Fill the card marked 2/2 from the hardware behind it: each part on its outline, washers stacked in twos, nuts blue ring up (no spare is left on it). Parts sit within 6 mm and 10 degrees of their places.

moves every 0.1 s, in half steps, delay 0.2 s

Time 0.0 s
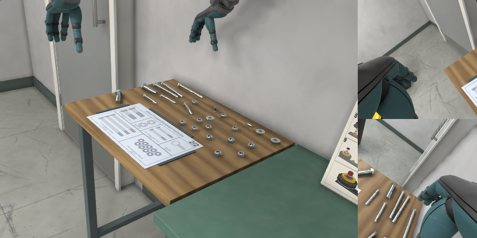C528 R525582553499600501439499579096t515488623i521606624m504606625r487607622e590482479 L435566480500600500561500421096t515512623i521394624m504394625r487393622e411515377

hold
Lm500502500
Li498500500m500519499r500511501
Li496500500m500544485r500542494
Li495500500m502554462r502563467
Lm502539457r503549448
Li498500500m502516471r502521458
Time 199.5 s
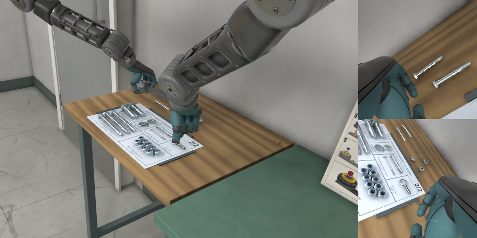C528 R508618451497600491530509595006t517532607i518562608m506543574r490540566e536511369 L475635559500600499422500437006t518468607i518438608m506457574r490460566e375553572

L512500490
L522500478
L535502461
L545502451500498500500
L543500455
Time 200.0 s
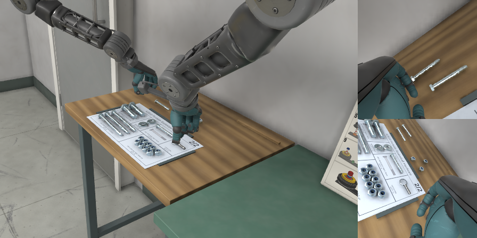C528 R508619451497600491530509595006t517532607i518562608m506543574r490540566e537511369 L478635556500600500422500437006t517468607i518438608m506457574r490460566e378557569

L533500467
L518500484
hold
hold
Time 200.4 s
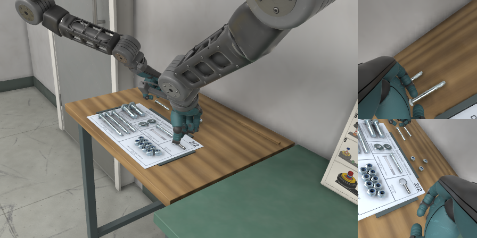C528 R508618451497600491530509595006t517532607i518562608m506543574r490540566e537511369 L487635548500600500423500437006t517468607i518438608m506457574r490460566e384563563

L498500500
hold
hold
L508508506e512502506
L520516514
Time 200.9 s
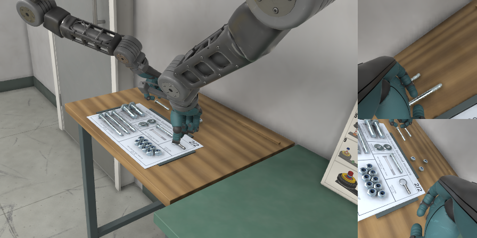C528 R508618451497600491530509595006t517532607i518562608m506543574r490540566e537511369 L487635547500600500423500437006t517468607i518438608m506457574r490460566e384563563

L526526518
L526534518
L516532510
L506524504
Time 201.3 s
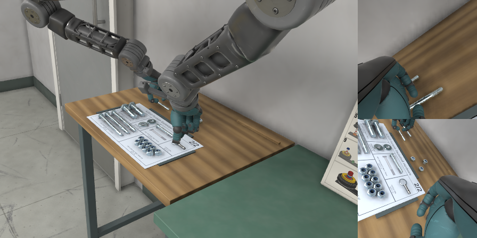C528 R508618451497600491530509595006t517532607i518562608m506543574r490540566e536511369 L492641550500600500423500437006t517468607i518438608m506457574r490460566e389564563

L500514500
hold
hold
Lt500495499i500505500
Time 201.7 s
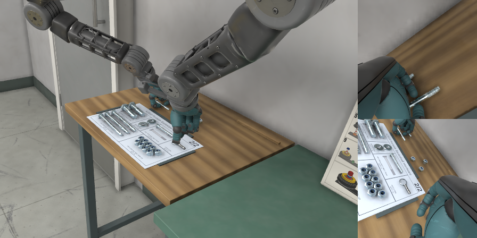C528 R508618451497600491530509595006t517532607i518562608m506543574r490540566e536511369 L492644551500600500423500437006t517468607i518438608m506457574r490460566e390565562

hold
Lt500496500i500505500
Li501505500
Li501505500
Lt500502499i500501499
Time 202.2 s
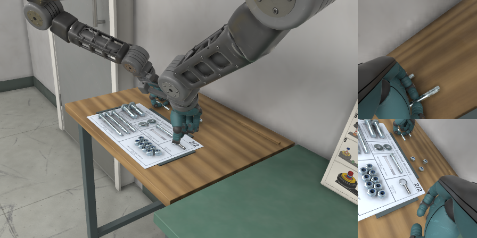C528 R508618451497600491530509595006t517532607i518562608m506543574r490540566e536511369 L493644551500600500423500437000t517463607i519443608m506457574r490460566e390565562

Lt500499498i500502498m500500498r500499498
Lt501496497i501504497m500500497r500500497
L500498500i501503498m500500497r500500497
L500488500t501495498i501505498m500500497r500500497
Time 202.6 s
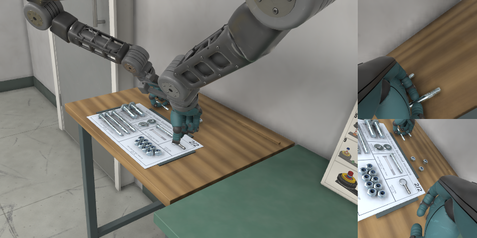C528 R508619451497600491530509595006t517532607i518562608m506543574r490540566e536511369 L492644551500600500423500437000t518464605i519445607m506457572r490460564e390565562

L500474498m500500497r500500497
L500456484502502498500m500500497r500500497
L499446464t500495498m500500497r500500497
L499464432504500496500m500500497r500499497e500510480
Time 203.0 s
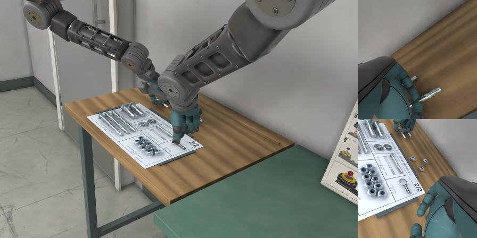C528 R508618451497600491530509595006t517532607i518562608m506543574r490540566e536511369 L492639550501600500422501437000t518463605i519446607m506457568r490460560e389565563

L500486408506500494500m500500497
L500498394506502492500
L498500394506502492500t501495498m500499498r500499499
L498500396506500494500
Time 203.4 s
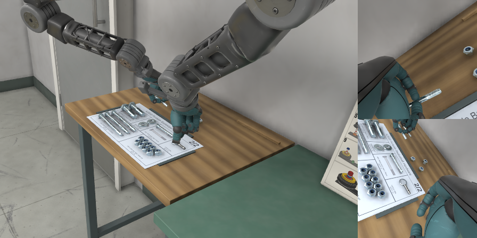C528 R508618451497600491530510595006t517532607i518562608m506543574r490540566e537511369 L492634529506600504422507438000t517463605i519446607m506457565r490459557e389568555

L498500396506500494500e517522440
L498502398506502494500i500505498m500499499r500499499
L498506408504502494500
L499516432504500494500
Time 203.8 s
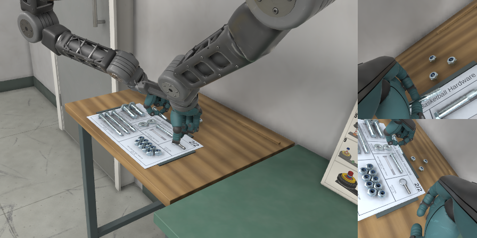C528 R508618451497600491530510595006t517532607i518562608m506543574r490540566e537511369 L492634510510599508422513439000t517463606i519446608m506455563r490458556e392573541

L499524460
L500518484500502498500
Lt501494498i501506497
hold
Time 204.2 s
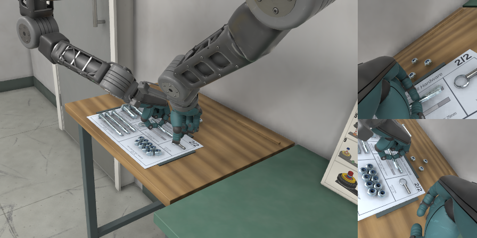C528 R508618451497600491530509595006t517532607i518562608m506543574r490540566e537511369 L492637499513599510422517440000t517463606i519446608m506455563r490457556e394575534

L500500500500500500500
L500502500
L498510500
L496520500
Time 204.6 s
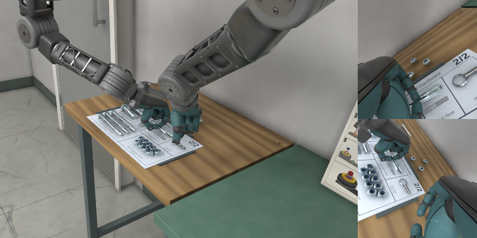C528 R508618451497600491530509595006t517532607i518562608m506543574r490540566e537511369 L492638499513599510422517440000t518463606i519446608m506455563r490457556e394575534

L498524498
L498522498
L500512500
hold
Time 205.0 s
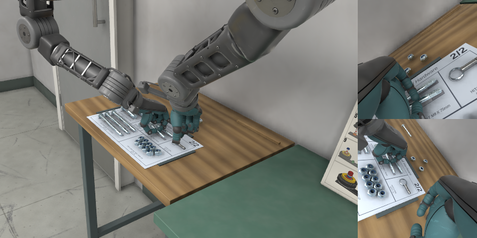C528 R508618451497600491530509595006t517532607i518562608m506543574r490540566e537511369 L491643499513599510422517440000t518463606i519446608m506455563r490457556e394575533

hold
hold
L500500500
hold
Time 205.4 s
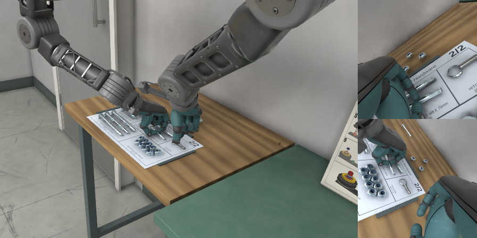C528 R508619451497600491530509595006t517532607i518562608m506543574r490540566e537511369 L491643499514599510422517440000t518463606i519446608m506455563r490457556e394575533

hold
hold
hold
hold
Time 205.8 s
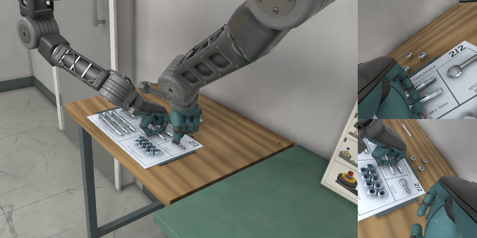C528 R508618451497600491530509595006t517532607i518562608m506543574r490540566e537511369 L491643499514599510422517440000t518463606i519446608m506455563r490457556e394575533

hold
hold
hold
hold
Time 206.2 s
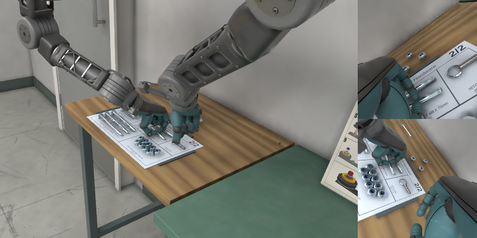C528 R508618451497600491530509595006t517532607i518562608m506543574r490540566e537511369 L491643499513599510422517440000t518463606i519446608m506455563r490457556e394575533

hold
hold
hold
hold
hold
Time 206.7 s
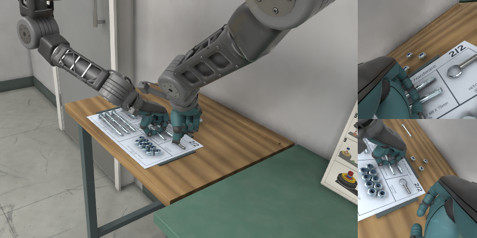C528 R508618451497600491530509595006t517532607i518562608m506543574r490540566e537511369 L491643499513599510422517440000t518463606i519446608m506455563r490457556e394575533

hold
hold
hold
hold
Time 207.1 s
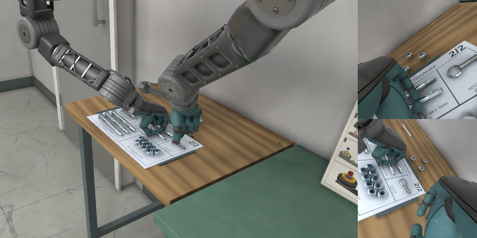C528 R508618451497600491530509595006t517532607i518562608m506543574r490540566e537511369 L491643499513599510422517440000t518463606i519446608m506455563r490457556e394575533

hold
hold
hold
hold
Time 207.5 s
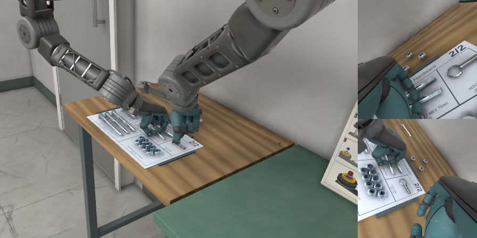C528 R508618451497600491530509595006t517532607i518562608m506543574r490540566e537511369 L491643499513599510422517440000t518463606i519446608m506455563r490457556e394575533

hold
hold
hold
hold
Lt501497499i501504498
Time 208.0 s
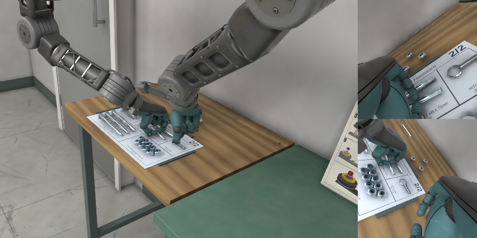C528 R508618451497600491530509595006t517532607i518562608m506543574r490540566e537511369 L491643499513599510422517440000t518463606i519446608m506455563r490457556e394575533

L500498500t500499500i500501500
L498496498t500501500i500498500
L498494498t500504500i500496499
L498482498t500506500i499493499m500500501r500500501
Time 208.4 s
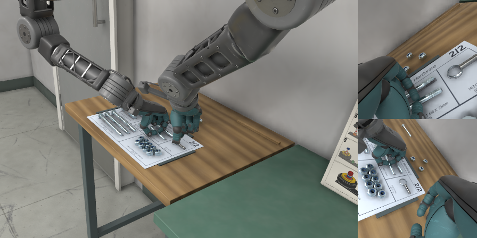C528 R508618451497600491530509595006t517532607i518562608m506543574r490540566e537511369 L491642499514599510422517440000t518464607i519445609m506455563r490457556e394575533

L498466502t500503500m500501505r500501505e496498512
L486446512500506502500m500500506r500503506
L472436525500514506500m500500506r500502507
L449450541498518508500m500500505r500501505
